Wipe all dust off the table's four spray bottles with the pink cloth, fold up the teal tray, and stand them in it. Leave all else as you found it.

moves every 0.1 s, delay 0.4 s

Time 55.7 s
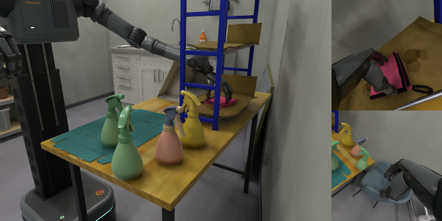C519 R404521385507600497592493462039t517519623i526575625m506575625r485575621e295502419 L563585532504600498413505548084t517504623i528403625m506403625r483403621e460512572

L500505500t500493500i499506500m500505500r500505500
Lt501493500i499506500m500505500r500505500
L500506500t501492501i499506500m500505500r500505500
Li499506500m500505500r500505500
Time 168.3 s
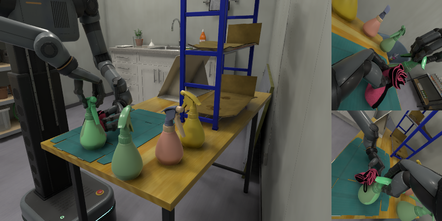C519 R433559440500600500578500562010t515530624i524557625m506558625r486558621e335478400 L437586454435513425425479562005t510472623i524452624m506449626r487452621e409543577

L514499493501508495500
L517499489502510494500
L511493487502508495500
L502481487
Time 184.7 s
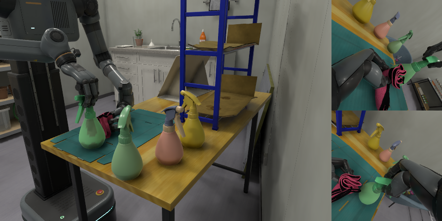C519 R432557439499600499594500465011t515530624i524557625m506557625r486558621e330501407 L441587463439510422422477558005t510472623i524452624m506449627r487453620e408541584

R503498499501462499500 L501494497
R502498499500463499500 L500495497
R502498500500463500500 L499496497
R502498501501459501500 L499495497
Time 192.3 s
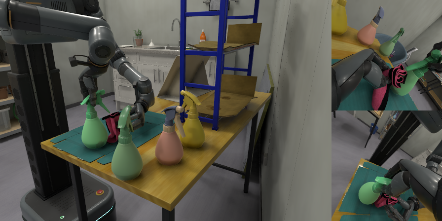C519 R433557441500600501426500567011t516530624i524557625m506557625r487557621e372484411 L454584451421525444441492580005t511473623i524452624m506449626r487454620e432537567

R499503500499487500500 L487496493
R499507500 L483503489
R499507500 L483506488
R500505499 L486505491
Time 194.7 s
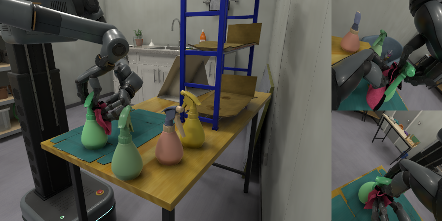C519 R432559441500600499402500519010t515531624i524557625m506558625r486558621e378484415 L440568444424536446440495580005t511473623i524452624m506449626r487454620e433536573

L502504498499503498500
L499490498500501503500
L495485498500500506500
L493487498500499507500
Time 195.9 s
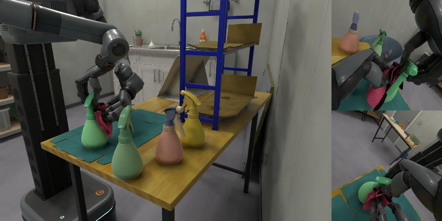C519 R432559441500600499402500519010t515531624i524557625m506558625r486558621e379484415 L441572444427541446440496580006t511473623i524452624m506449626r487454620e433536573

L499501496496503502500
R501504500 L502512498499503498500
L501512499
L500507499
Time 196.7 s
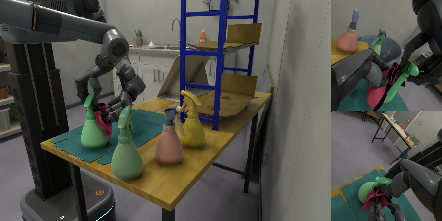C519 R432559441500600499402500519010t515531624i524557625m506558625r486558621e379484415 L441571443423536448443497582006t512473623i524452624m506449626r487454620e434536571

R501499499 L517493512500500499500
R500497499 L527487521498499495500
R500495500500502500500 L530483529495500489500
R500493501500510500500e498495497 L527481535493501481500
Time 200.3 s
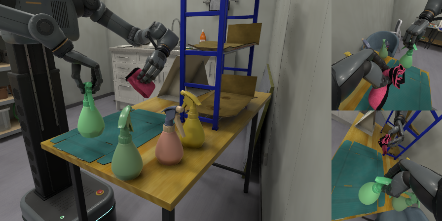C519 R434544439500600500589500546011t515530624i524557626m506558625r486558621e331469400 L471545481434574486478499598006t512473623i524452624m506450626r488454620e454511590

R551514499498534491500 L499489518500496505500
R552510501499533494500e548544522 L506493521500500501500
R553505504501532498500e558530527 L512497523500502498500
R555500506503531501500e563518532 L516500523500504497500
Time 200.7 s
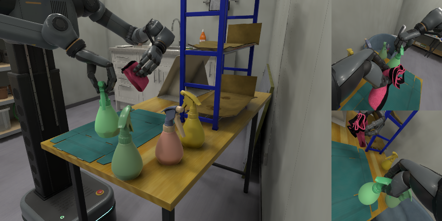C519 R449546438509600495599492512011t515530624i524557626m506558625r486558621e338480400 L467539486428566478469498595006t512473623i524452624m506450626r488454620e451510597

R556497507506530504500e567507539 L519503523501506495500
R554497508507528506500 L520504523501507493500
R541503508506521505500 L519504520501506493500
R525511506503514503500 L516504518501505493500
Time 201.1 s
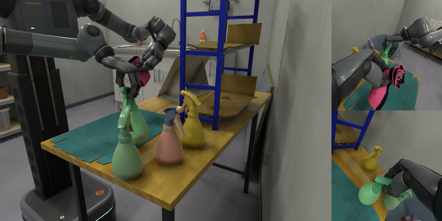C519 R471550438510599492593487465011t515530624i524557626m506558625r486558621e358499409 L470536495429566478469498595006t512473623i524452624m506450626r488454620e449508603

R511516503501507502500 L512502514501505494500
R503516501 L509502511501504496500
R499513500 L505501506501503498500
R499509499 L502500502501501499500
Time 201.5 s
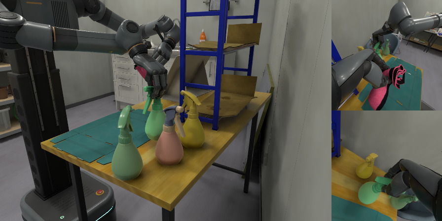C519 R492552442500600500573500432011t515530624i524557626m506558625r486558621e386500430 L480539505434574485478500598006t512473623i524452624m506450626r488454620e449505604

R500506501500500499500
R500503501
R499503500
hold
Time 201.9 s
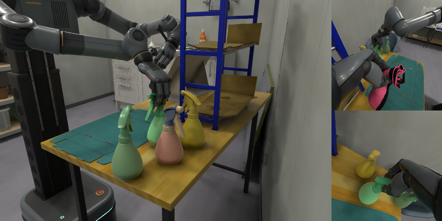C519 R493558442499600500572500431011t515530624i524557626m506558625r486558621e387502433 L483539508437577488482500598006t512473623i524452624m506450626r488454620e450504604

hold
hold
hold
hold
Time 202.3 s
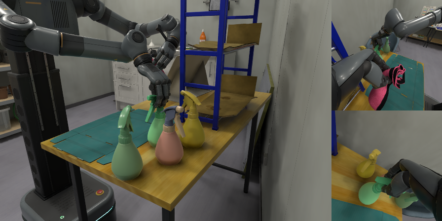C519 R493559442500600500572500431010t515530624i524557625m506558625r486558621e387503433 L483539509437577488481500598006t512473623i524452624m506450626r488454620e450504604

L501500499
hold
hold
L501501500
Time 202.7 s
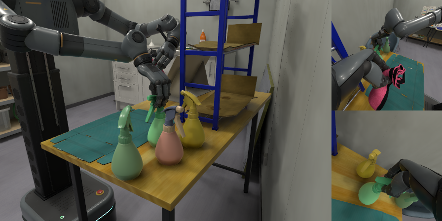C519 R493559442500600500572500431010t515530624i524557625m506558625r486558621e387503433 L483539509437577488481500598006t512473623i524452624m506450626r488454620e450504604

hold
R500500500
hold
hold
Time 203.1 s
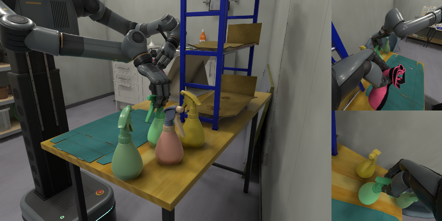C519 R493559442500600500572500431010t515530624i524557625m506558625r486558621e387503433 L483539508437577488481500598006t512473623i524452624m506450626r488454620e450504604

hold
R500500500
R500499500
hold
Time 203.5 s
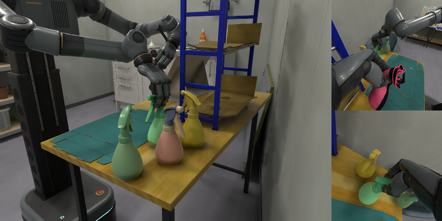C519 R493559442500600500572500431011t515530624i524557626m506558625r486558621e387503433 L483540508437577488481500598006t512473623i524452624m506450626r488454620e450504604

hold
hold
R500500500t504530489i499482493m500490496r500496498
Rt501511498i499494498m500496499r500499499
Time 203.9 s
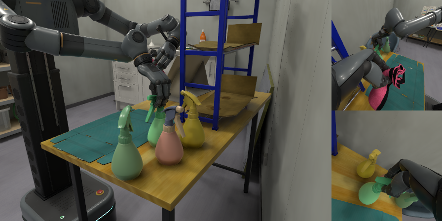C519 R493559442500600500572500431011t515530624i524557626m506558625r486558621e387503433 L483540508437577488481500598006t512473623i524452624m506450626r488454620e450504604

Rt500499500i500501500m500501500r500501500
Rt500499500i500501500r500501500
Rt500499499i500502499m500502499r500502500
Rt500499500i500502500m500503500r500503500
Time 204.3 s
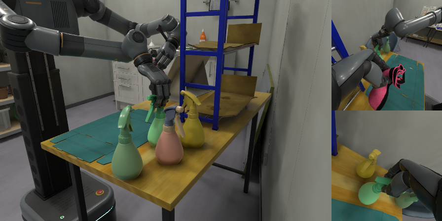C519 R493559442500600500572500431011t515530624i524557626m506558625r486558621e387503433 L483540508437577488481500598006t512473623i524452624m506450626r488454620e450504604

Rt501497499i501507499m500506499r499506500
Rt501492500i501512500m500510500r499509500
Rt502487499i501514500m500513500r499513500
Rt501491500i501510500m500510500
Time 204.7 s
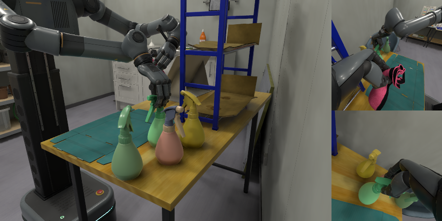C519 R493559442500600500572500431016t515527624i525559625m506560625r486560621e387503433 L483540508437577488481500598006t512473623i524452624m506450626r488454620e450504604

Rt501498500
hold
Rt500503500
R499497500
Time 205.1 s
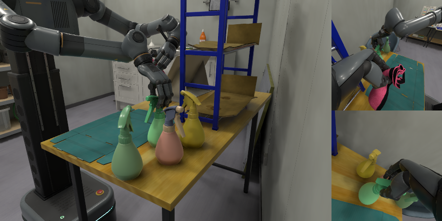C519 R493559442500600500572500431038t516517624i526572625m506572625r485571621e387503433 L483540508437577488481500598006t512473623i524452624m506450626r488454620e450504604

R500493500
R500484500
R500476500
R500472500
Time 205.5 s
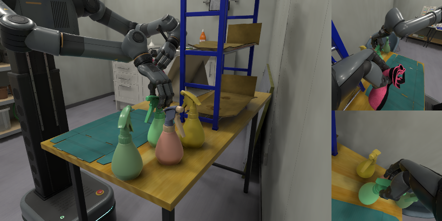C519 R493559442500600500572500431041t517518624i526575625m506575625r485575621e387503433 L483540508437577488481500598006t512473623i524452624m506450626r488454620e450504604

R500473500
R500482500i500499500
hold
hold
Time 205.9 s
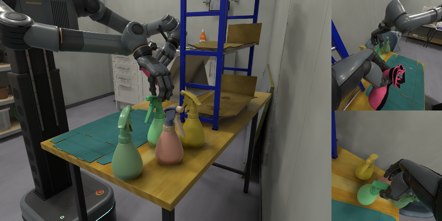C519 R493551442500600500572500431040t517518624i526575625m506575625r485575621e387501432 L483540508437577488481500598006t512473623i524452624m506450626r488454620e450504604

hold
R500491494501493501500t500495500i501506500m500505500r500505500
R500479487501485502500t500489500i501511500m500511500r499511500
R500467478502476503500t500489500i501512500m500511500r499511500e490478477
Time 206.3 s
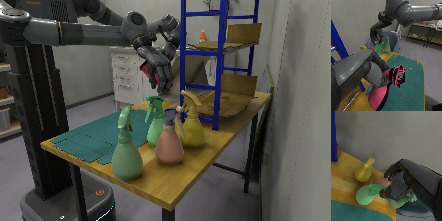C519 R493545442500600500572500431040t517518624i526575625m506575625r485575621e387498430 L483540508437577488481500598006t512473623i524452624m506450626r488454620e450504604

R500460473503469504500
R500456471503466504500
R501461473502466504500
R503474476498467501500t500499500r500501500
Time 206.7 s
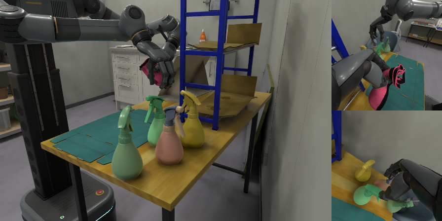C519 R493537437497600501585503447058t517510624i527584625m506584625r484584621e385493425 L483540508437577488481500598006t512473623i524452624m506450626r488454620e450504604

R504490478494467498500
R506510481488467494500
R507525483484467490500
R507537484482468488500
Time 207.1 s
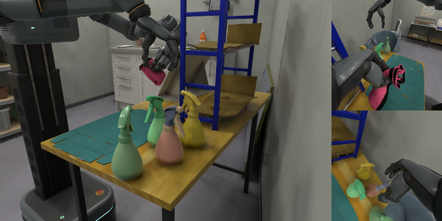C519 R493522427491600500599509489064t517507624i527587625m506587625r484587621e383485420 L483540508437577488481500598006t512473623i524452624m506450626r488454620e450504603

R507538485482470488500
R506532488485475490500
R504523492489482492500
R502513496494491496500
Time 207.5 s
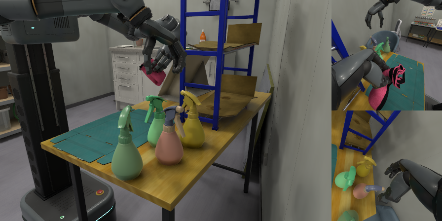C519 R497530417510597477591501542065t517506624i527587625m506587625r484587621e382486419 L483540508437577488481500598006t512473623i524452624m506450626r488454620e450504604

R500504499498497499500
hold
hold
R502510500500493500500t500503500i500498500m500497500r500498500
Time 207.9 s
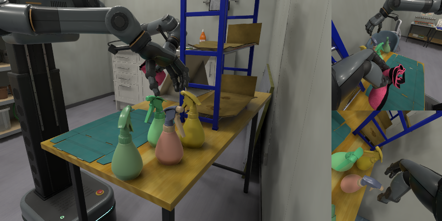C519 R500540413528590467576500565065t517506624i527587625m506587625r484587621e381491420 L483540508437577488481500598006t512473623i524452624m506450626r488454620e450504604

R504521502500488500500t500505500i500496500m500495500r500496500
R505527503501491500500m500495500r500496500
R504529503t500504500i500496500m500495500r500495500
R501527502t500504500i500496500m500495500r500495500
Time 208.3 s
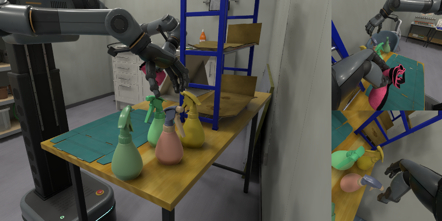C519 R500541413529590467575500566065t517506624i527587625m506587625r484587621e381491420 L483540508437577488481500598006t512473623i524452624m506450626r488454620e450504604

R499522501t500504500i500496500m500495500r500495500
R499516500t500504500i500495500m500495500r500495500 L499499500
R500511500t500504500i500495500m500495500r500495500
Rt500504500i500495500m500495500r500495500
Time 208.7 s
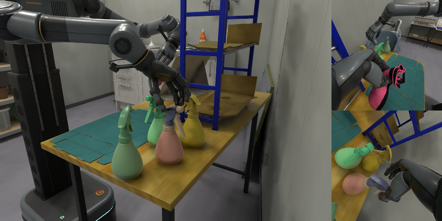C519 R502553414532590471567500574054t517511624i527583625m506581625r484582621e386494426 L483540508437577488481500598006t512473623i524452624m506450626r488454620e450504604

R500502500t500504500i499494500m500495500r500494500
Rt500504500i499494500m500495500r501494500
Rt500504500i499494500m500495500r501494500
Rt500504500i499494500m500495500r501494500
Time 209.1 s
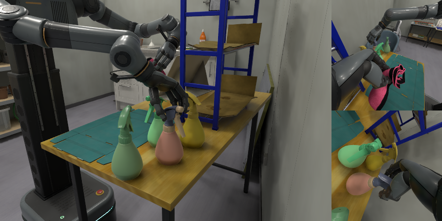C519 R502559415532590471567500574042t517517624i526576625m506573625r485575621e388496430 L483539508437577488481500598006t512473623i524452624m506450626r488454620e450504604

Rt500505500i499494500m500495500r501494500
Rt500505500i499494500m500494500r501494500
Rt500505500i499493500m500494500r501494500
Rt500505500i499493500m500494500r501494500
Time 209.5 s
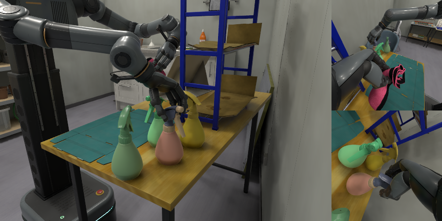C519 R502559414532590471567500574030t517521624i525569625m506567625r486568621e388496430 L483539508437577488481500598006t512473623i524452624m506450626r488454620e450504604

Rt500505500i499493500m500494500r501494499
Rt500505500i500497500m500494500r501494499
Rt500501500i500499499m500494500r501494500
Rt501515496i499490497m500497498r501494500
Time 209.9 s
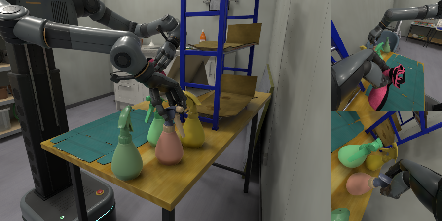C519 R502559414532590471567500574019t517526624i525562625m506561625r486561621e388496430 L483539508437577488481500598006t512473623i524452624m506450626r488454620e450504604

Rt503529490i499483494m500494496r500497499
Rt505539483i498478490m500491494r500494498
hold
R500498500t505538483i498477490m500489495r500494497 L499500500
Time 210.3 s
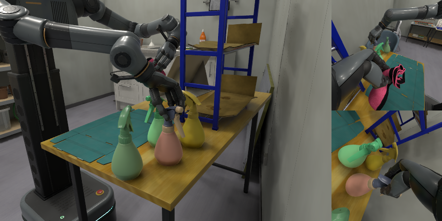C519 R502559414532590471567500574014t517527624i524558625m506556626r487554622e388496430 L483539508437577488481500598006t512473623i524452624m506450626r488454620e450504604

R500489500r501493497e496494493 L497502499501501499500
R500476500e493490487 L495504497501503498500
R500461500e492486484 L494505496501503497500
R500450500e492481483 L494506496501503497500
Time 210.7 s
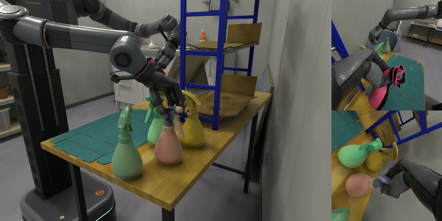C519 R502559414532590471567500574011t517529624i524557625m506556625r487554622e388496430 L483540508437577488481500598006t512473623i524452624m506450626r488454620e450504604

R500445500 L494506497502503498500
R501446501 L494506497502503498500
R501446500 L492508495502504497500
R500446500 L490510493502505496500
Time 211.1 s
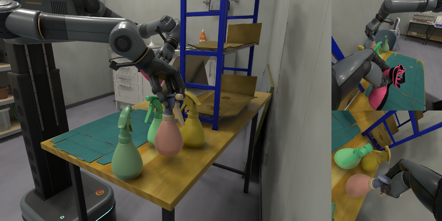C519 R502544414532590470567500574011t517529624i524557626m506556625r487554622e385490423 L481542507439579492485499599006t512473623i524452624m506450626r488454620e451505603

R496448500500499500500 L489510493503505496500
R491451502499498500500 L489510493503505496500
R481457504498497499500e483483483 L489511493503505496500
R471465507498496499500 L489510492502505496500
